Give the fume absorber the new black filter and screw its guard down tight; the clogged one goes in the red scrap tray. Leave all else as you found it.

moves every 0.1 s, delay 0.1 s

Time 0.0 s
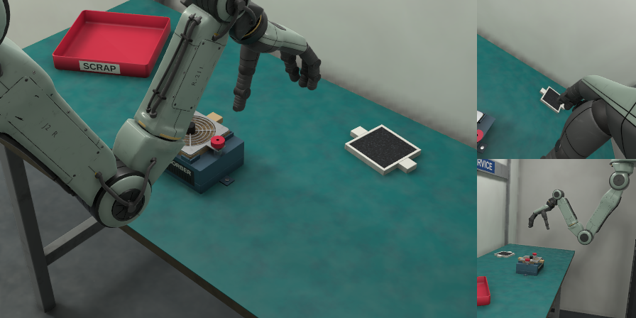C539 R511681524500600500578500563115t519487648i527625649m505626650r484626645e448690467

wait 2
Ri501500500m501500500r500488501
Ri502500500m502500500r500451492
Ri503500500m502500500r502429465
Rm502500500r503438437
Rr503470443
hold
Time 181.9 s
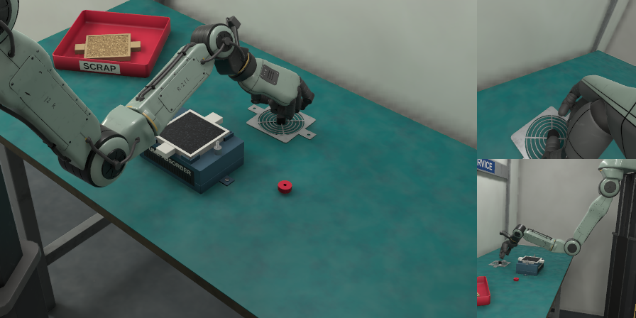C539 R522736589512592538595500470025t522526629i522587630m508552589r487548580e434702504

R501505501502507500500
hold
hold
R500505499499498500500t500501500i500499500
R499509499500497500500t500505500i500496500
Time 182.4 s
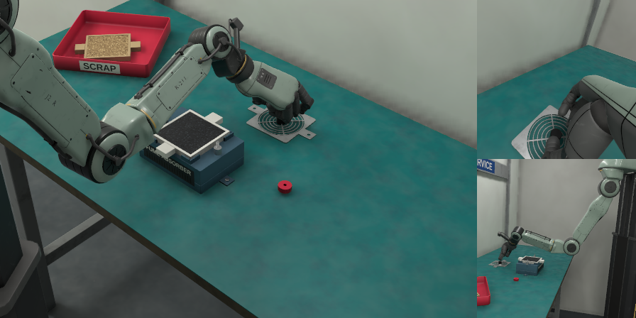C539 R523738589516591539593500462025t522526629i522587630m508552589r487548580e434701506

R499512499500498500500
R500512500i500496500
R500511500500499500500t501503499i501496499m500500499r500500499
R500509500t500498500i500499500m499500500r500501500
R500506500t500501500
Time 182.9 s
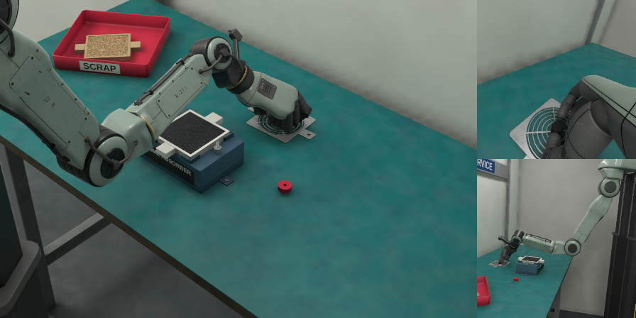C539 R522745589514591539594500465016t522531628i523581630m508552589r487548579e433702504

R500504500t500504499i501494499m500500499r500500499
R500503500t500500501i500500501m500500501r500499500
Rt500502500i500498500m500501500
Rt500498501i499503501m500500501r500500501
hold
hold
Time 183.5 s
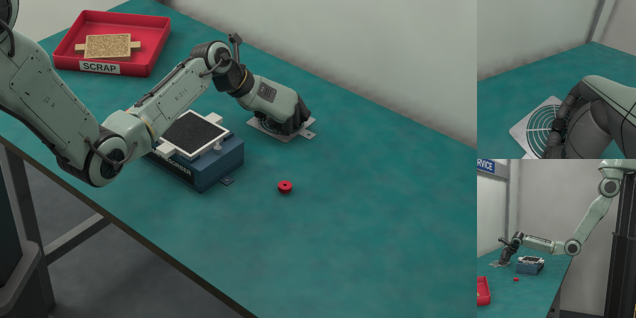C539 R523747589514591539594500465014t522532629i523580630m508552589r487548580e433702504

hold
Rt500504500i501496500
Rt500505500i501495500
hold
Ri500495500
Ri500495500
Rt500501500i500498500
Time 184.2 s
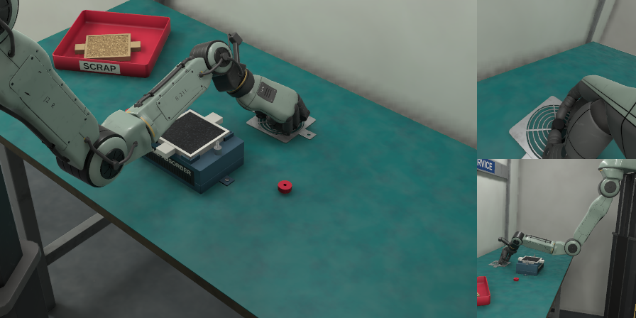C539 R523746589515591539594500465008t522536629i524575631m508552589r487548580e433702504

Rt500499500
Rt500501498i501497498m500500499r500500499
Rt500505497i501493497m500500496r500500496
Rt501508497i502491496
R500498500m500500496r500500496
R500495500t501508498i501492497m500500496r500500497
R499490499t501508497m500500496r500500497
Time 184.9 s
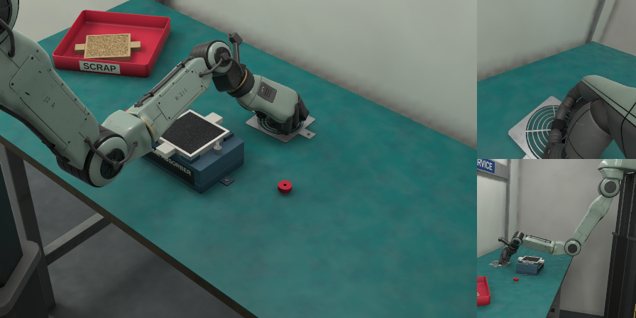C539 R523746589514591539594500465006t522537628i525573630m508552585r487548576e433702504

R498486498i501491496m500500496r500500497
R494480496m500500496r500501497
R488474492
R479470486m500500496r500501497
R471468481500501500500
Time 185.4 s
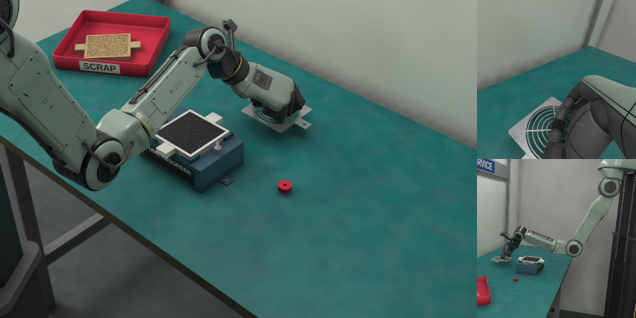C539 R519736586515591539594500465006t523537628i524573631m508552579r487549571e432703503

R465468477m500501498r500501497
R462471474
R461475473
R460478472499501500500m500501499r500502499
R458482472
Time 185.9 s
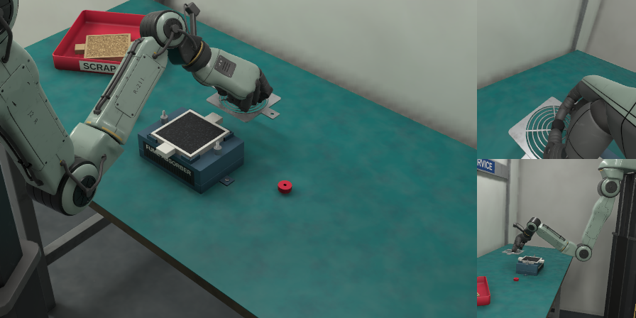C539 R501721574516590540593500464007t523537628i524573631m508553576r487550568e422709493

R457486471500501501500
R461491473
R466496476
R473502481
R481508486
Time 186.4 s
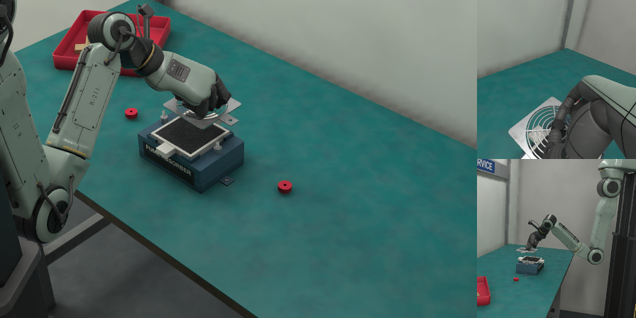C539 R479715558516590540593500463007t523537628i524573631m508554575r487552567e411712479

R488510492
R493511495
R496510498
R498508499
R499505499
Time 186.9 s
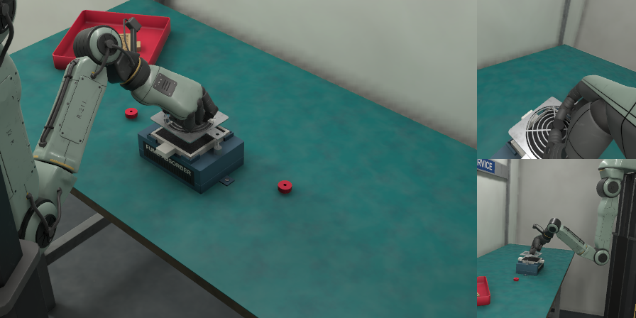C539 R474720555516591539593500463007t523537628i524573631m508554575r487552567e407713471

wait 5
R500499500
hold
R500499500
hold
hold
R501501500499500500500
R501502501497500499500
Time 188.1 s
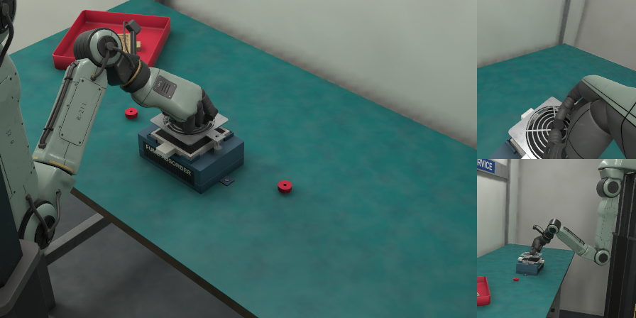C539 R473721555516591539593500463007t523537628i524573631m508554575r487552567e407713470

R501503501497500499500
R500504500498500500500
R500504499
R500503499
R500502499
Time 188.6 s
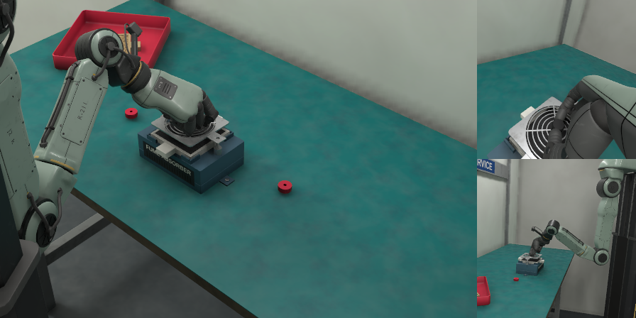C539 R474723555516592536593498463007t523537628i524573631m508554575r487552567e407713471

R499502499
hold
R500500500
R501500501
R502500502500499500500
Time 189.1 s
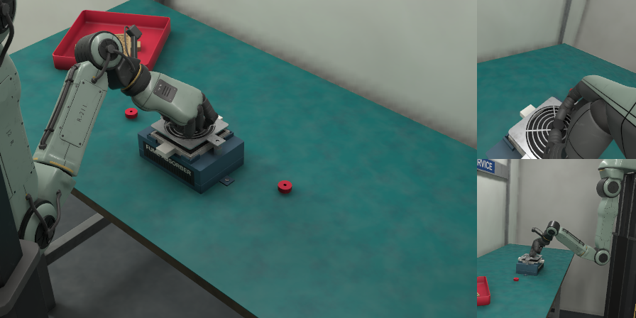C539 R474724554516592536593498463007t523537628i524573631m508554575r487552567e407713470

R501501501
hold
R500503500
R500504500
R500506500500501500500
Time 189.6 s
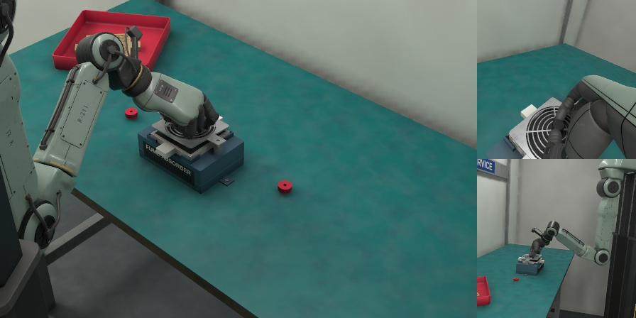C539 R474724555516592536593498464007t522537628i524573631m508554575r487552567e407713470

R500507500
R500505500
hold
R500500500
hold
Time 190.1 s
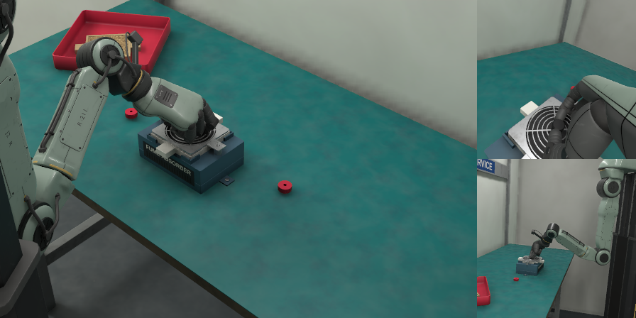C539 R474727555516592536593498463007t522537628i524573631m508554575r487552567e407713469

R500500500t500506498i501493497
R500500500500499500500t500502499i500498499
Rt500499500i500501500
hold
Rt500499500i500501500
Rt500499500
